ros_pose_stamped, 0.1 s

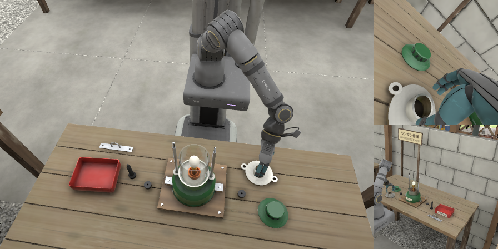R 460 235 60, 0 0 -100, 95 -30 0, 56, tips 13 5 104, 18 74 105, 3 74 105. Base. Camera 907 44 868, -59 -11 -80, -15 99 -2
pose: {position: {x: 0.4602, y: 0.2355, z: 0.0595}, orientation: {x: -0.806, y: -0.592, z: 0.002, w: 0.001}}
gripper: {position: 0.0564}
thumb: {thumb_x: 0.0126, thumb_y: 0.0048, thumb_z: 0.1043}
index: {index_x: 0.0177, index_y: 0.0740, index_z: 0.1051}
middle: {middle_x: 0.0032, middle_y: 0.0737, middle_z: 0.1051}
base: {forward: 0.0000, left: 0.0000, turn_left: 0.000}

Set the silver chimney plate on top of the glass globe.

pose: {position: {x: 0.4601, y: 0.2357, z: 0.0565}, orientation: {x: -0.807, y: -0.591, z: 0.000, w: -0.001}}
gripper: {position: 0.0566}
middle: {middle_x: 0.0032, middle_y: 0.0735, middle_z: 0.1051}
base: {forward: 0.0001, left: -0.0001, turn_left: 0.000}
